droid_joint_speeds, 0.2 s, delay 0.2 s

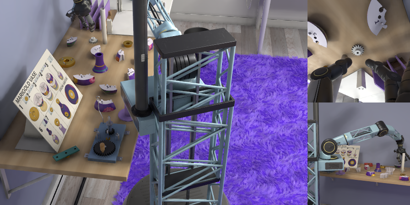R joints 2 68 51 57 -62 80 24, 915 223 107, 8 -23 -97, 94 34 -1, 34, tips 0 -30 176, 30 124 157, 0 28 178, -30 125 157. Torso joints 486. Base. Camera -1507 641 1388, 76 -26 -60, -32 -95 0

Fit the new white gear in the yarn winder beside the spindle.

[0.01, 0.05, -0.05, 0.02, 0.01, -0.05, 0.10, 0.77, 0.000, 0.000, 0.000, 0.000, 0.000, 0.000, 0.000, 0.000, 0.000, 0.000, 0.000, 0.000, 0.000, 0.000, 0.000, 0.00]
